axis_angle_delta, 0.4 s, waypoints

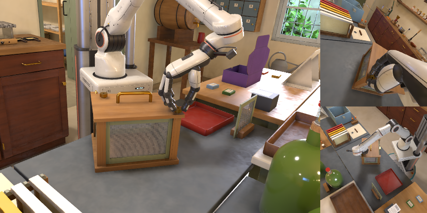R 618 42 950, -1 2 -100, -45 -89 -1, 16, tips 25 48 176, 30 84 177, 5 86 177, -18 83 173, -39 85 155. Base. Camera 1295 -445 1282, -79 48 -38, 49 87 8

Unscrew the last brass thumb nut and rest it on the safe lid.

position: -0.4 0.1 -0.2; rotation: 0.00 0.00 1.00 47.7; gripper: 0.1; thumb: -0.3 2.0 -0.6; index: -0.1 -0.9 -0.3; middle: 0.1 -0.4 -0.1; ring: 0.0 0.0 0.0
base: 0.0 0.0 0.0
